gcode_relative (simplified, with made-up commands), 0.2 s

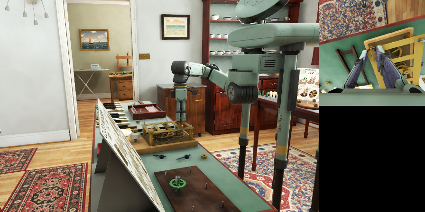R 488 -127 108, 0 0 -100, 23 97 0, 23. Base. Camera 865 943 415, -24 -95 -22, -97 25 -2

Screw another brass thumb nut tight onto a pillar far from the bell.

G91 G1 X0.5 Y-0.7 Z0.0 A0.0 B0.0 C-22.3 S9.8
